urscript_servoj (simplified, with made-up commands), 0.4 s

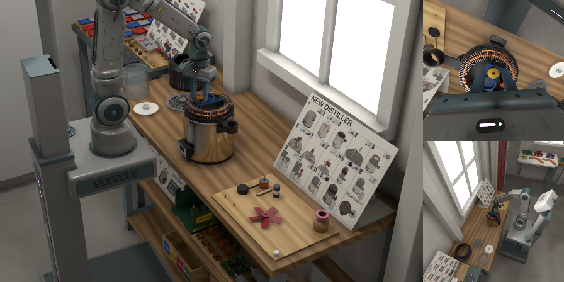R joints 5 1 5 131 0 48 150, 388 0 247, 0 0 -100, -50 87 0, 38. Torso joints 525. Base. Camera -460 -1819 1363, 37 75 -55, 90 -44 0
servoj([0.0867, 0.0128, 0.0861, 2.2866, 0.0017, 0.8450, 2.6198])
rq_move(167)
set_torso([0.525])
set_base([0.000, 0.000, 0.0000])

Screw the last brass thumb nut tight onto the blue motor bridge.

servoj([0.0881, 0.0092, 0.0905, 2.2797, -0.0015, 0.8569, 1.9581])
rq_move(166)
set_base([0.000, 0.000, 0.0004])
